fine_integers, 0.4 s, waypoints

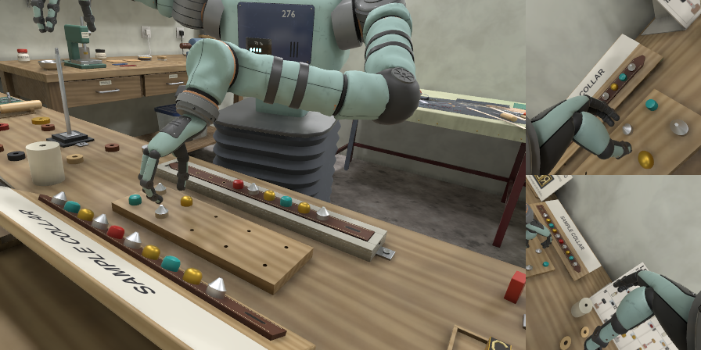R 442 -277 276, 0 0 -100, 100 0 0, 81, tips 13 -10 103, 18 89 104, 3 90 105. L 558 -6 58, -1 1 -100, -97 26 1, 37, tips 13 -14 105, 20 -64 106, 5 -64 106. Camera 981 290 299, -87 -30 -39, -34 94 6
44158,-27742,27558,-22199,-22203,25,8060,1260,-1034,10330,1783,8898,10428,339,8962,10528,55818,-574,5798,19132,-24863,-167,3707,1255,-1443,10490,1996,-6397,10555,519,-6424,10585

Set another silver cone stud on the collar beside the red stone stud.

44174,-27690,27586,-22202,-22209,38,8060,1258,-1031,10331,1785,8896,10429,337,8961,10529,57000,-1180,5778,19223,-24882,68,3717,1228,-1376,10492,1992,-6401,10553,515,-6429,10581
